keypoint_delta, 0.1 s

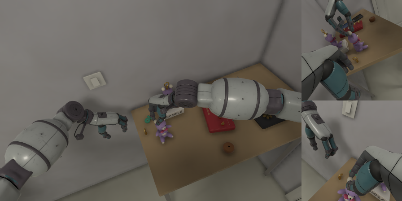R -92 712 476, -24 95 -18, -58 0 81, 4, tips 21 40 153, 24 74 155, 9 56 79. L -299 759 454, 0 100 0, -90 0 -44, 61, tips 21 -17 153, 30 -98 155, 6 -99 154. Base. Camera 872, -13 76 63, 99 16 0

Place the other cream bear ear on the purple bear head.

R500503500498500503503500496t502513497i502488496m500500500 L500500500496501498504501502t500500500i500500500m500500500 B500500500
